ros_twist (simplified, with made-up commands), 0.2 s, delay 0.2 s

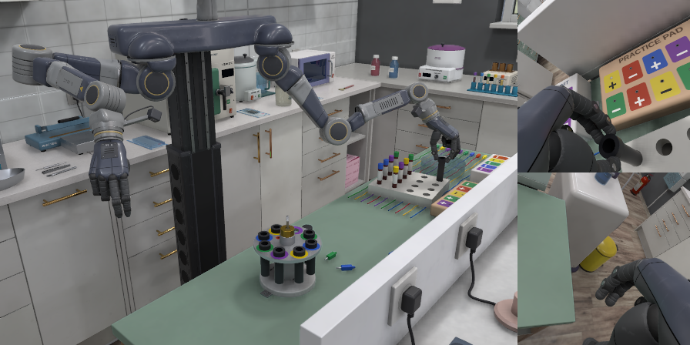R 379 -438 246, 0 0 -100, 92 -39 0, 45, tips 15 17 124, 24 77 125, 7 77 126, -10 40 66, -21 39 60. L 455 638 121, 1 0 -100, -91 -42 -1, 20, tips 14 -27 125, 24 -63 126, 6 -62 125, -10 -40 65, -21 -39 59. Base. Camera 1278 -729 677, -75 54 -38, 59 80 -2

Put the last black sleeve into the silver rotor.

right_twist: {linear: {x: 0.000, y: -0.002, z: -0.001}, angular: {x: 0.00, y: 0.00, z: 0.00}}
right_gripper: {position: 0.046}
right_thumb: {thumb_x: 0.000, thumb_y: 0.000, thumb_z: 0.000}
right_index: {index_x: 0.000, index_y: 0.000, index_z: 0.000}
right_middle: {middle_x: 0.000, middle_y: 0.000, middle_z: 0.000}
right_ring: {ring_x: 0.000, ring_y: 0.000, ring_z: 0.000}
right_little: {little_x: 0.000, little_y: 0.000, little_z: 0.000}
left_twist: {linear: {x: 0.019, y: -0.238, z: 0.036}, angular: {x: -0.05, y: 0.00, z: -0.45}}
left_gripper: {position: 0.003}
left_thumb: {thumb_x: 0.004, thumb_y: -0.008, thumb_z: -0.003}
left_index: {index_x: -0.003, index_y: 0.008, index_z: -0.003}
left_middle: {middle_x: 0.000, middle_y: 0.005, middle_z: -0.003}
left_ring: {ring_x: 0.000, ring_y: 0.000, ring_z: -0.011}
left_little: {little_x: 0.002, little_y: 0.000, little_z: -0.006}
cmd_vel: {linear: {x: 0.000, y: 0.000}, angular: {z: 0.00}}
